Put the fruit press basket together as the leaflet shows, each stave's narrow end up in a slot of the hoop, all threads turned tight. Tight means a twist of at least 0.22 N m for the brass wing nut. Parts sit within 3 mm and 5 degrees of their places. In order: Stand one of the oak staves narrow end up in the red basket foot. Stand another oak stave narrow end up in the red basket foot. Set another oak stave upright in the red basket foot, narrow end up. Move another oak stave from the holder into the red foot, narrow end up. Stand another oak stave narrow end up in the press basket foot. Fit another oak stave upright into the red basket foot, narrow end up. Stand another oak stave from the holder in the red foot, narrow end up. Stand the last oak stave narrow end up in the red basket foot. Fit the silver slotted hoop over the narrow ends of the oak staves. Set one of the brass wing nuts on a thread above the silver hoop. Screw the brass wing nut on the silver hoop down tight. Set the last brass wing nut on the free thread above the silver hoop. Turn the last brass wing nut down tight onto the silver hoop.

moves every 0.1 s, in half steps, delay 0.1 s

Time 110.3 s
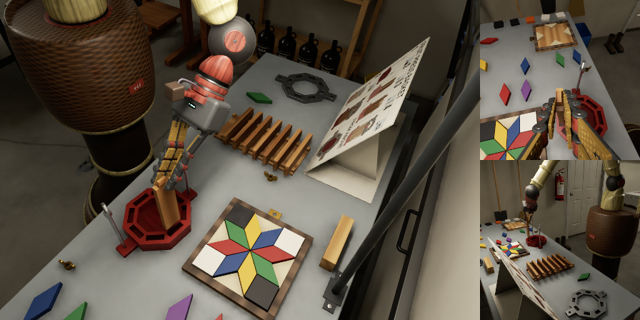C549 R466626346457575450424500565011e444495428

hold
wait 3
R500496504
hold
hold
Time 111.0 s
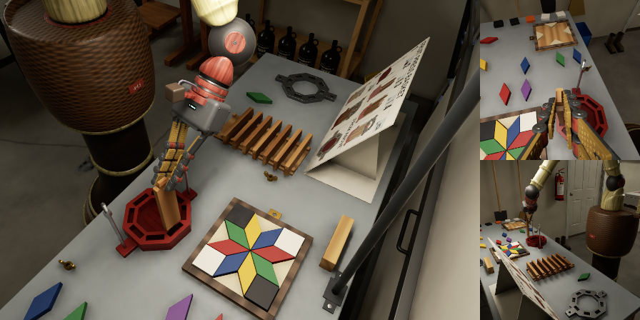C549 R466626346457575450424500565011e444495428

R498498502
hold
hold
R498498502
R498502502
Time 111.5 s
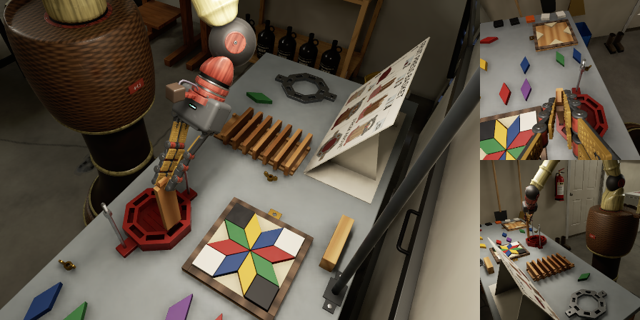C549 R466627347457575450424500565011e444495428

R500510502
R500516502500498498500
R500520502
R498522502
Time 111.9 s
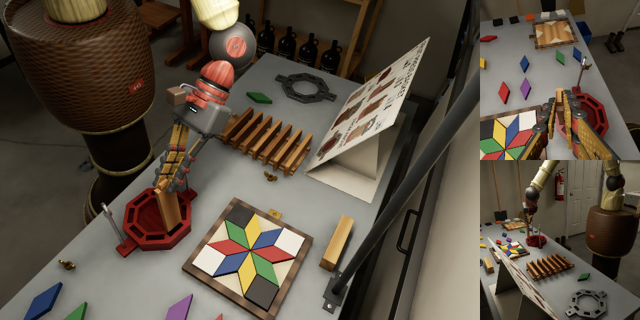C549 R467629347458576450424500565011e445497428

R498524502
R498524502
R500522502
R500518502
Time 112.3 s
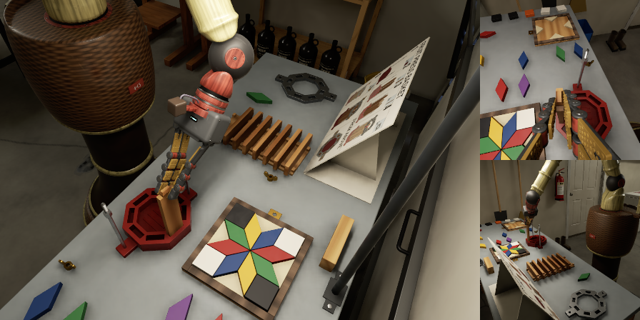C549 R467635347458576450424500565011e446501426

R498514502
R498508502
R498502502
hold
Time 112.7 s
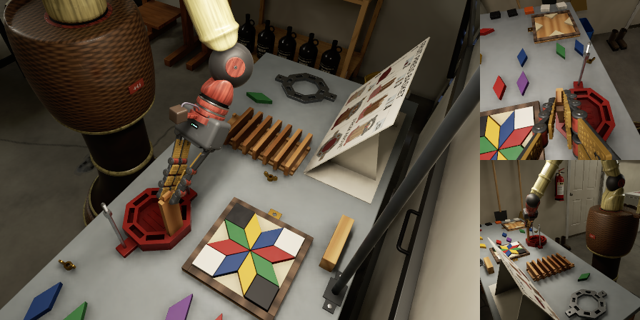C549 R467638347458576450424500565011e447503425

hold
R498498502500500500510
R498498502500500500508
hold
hold
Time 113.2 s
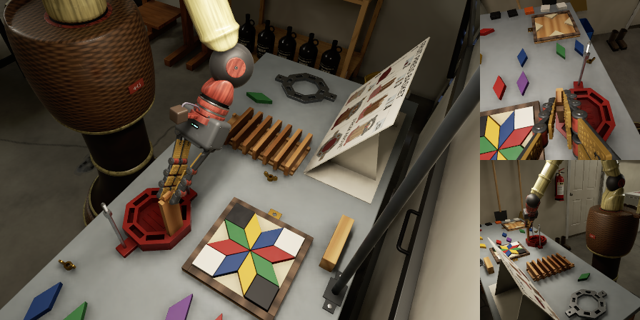C549 R467638347458576450424500564011e447503425

hold
hold
R498492502
R498484502
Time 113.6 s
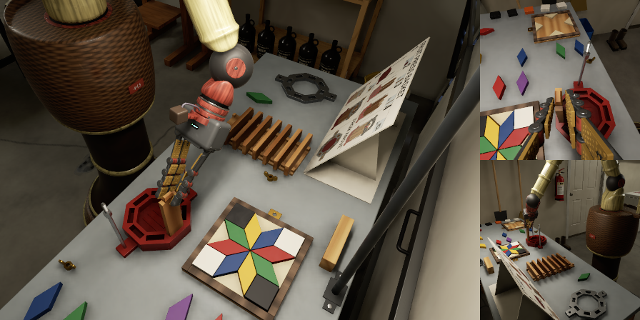C549 R467639347458576450424500564020e447503425

R498468502
R498452502
R502442508498504496500
R509440522492512492500
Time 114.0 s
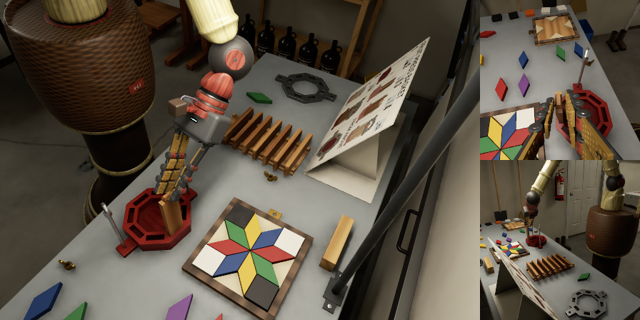C549 R467632347458576450424501565020e445497428

R520450549485526483500
R535464579473542473500
R546474602465552465500
R548480614463558461500
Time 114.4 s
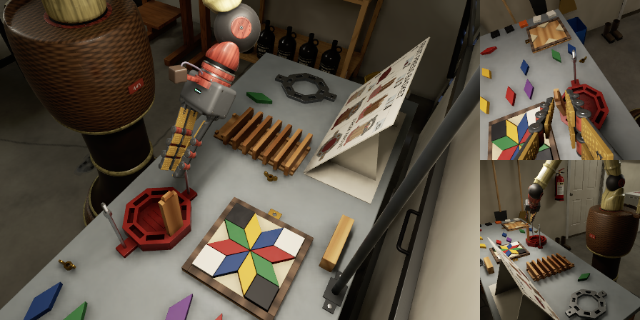C549 R472623359459575448441521578020e445492439

R550484614461562459500
R550490612462562457500
R548500612462562457500
R546508610462560455500
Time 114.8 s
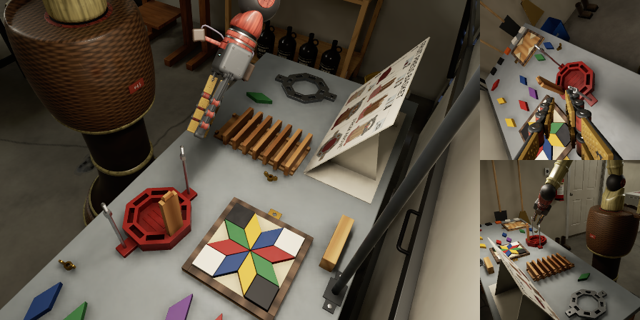C549 R481621379458573446482552583020e448491449

R546518608462560455500
R546524606462560455500
R546534604462560455500
R544544602462558453500
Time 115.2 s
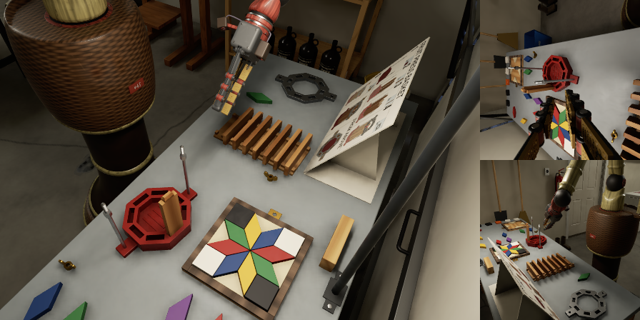C549 R491624402458570443534571562020e454495461

R542554600462558451500
R542560600462556451500
R542564600462556451500
R542564598462556451500
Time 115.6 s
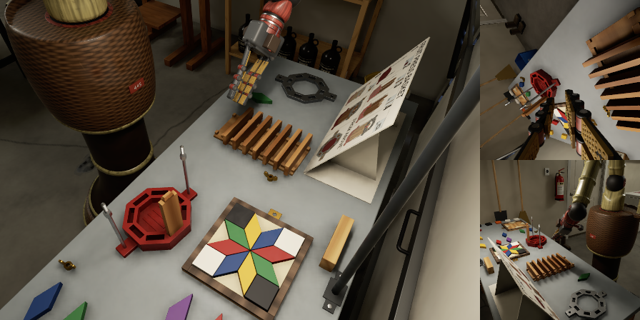C549 R502636426458568440579560513020e465509475

R542564598462556449500
R543564596462554449500
R537560589466550453500
R531550577469542459500
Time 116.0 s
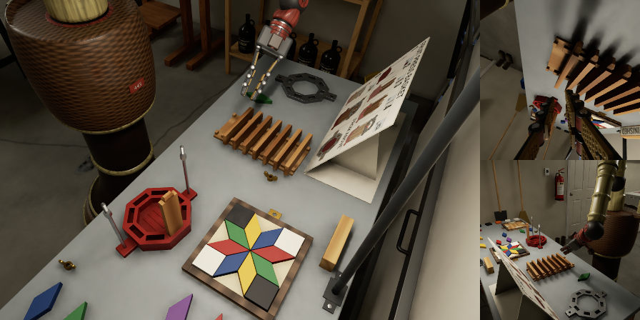C549 R511649446458566437591526466020e473524487

R524538557477532467500
R515524537487520478500
R505512518494510488500
R500502506498504494500
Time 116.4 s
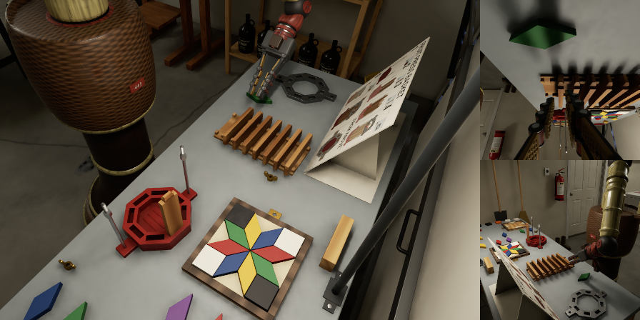C549 R516657457458565436584502446020e476532493

hold
hold
hold
hold
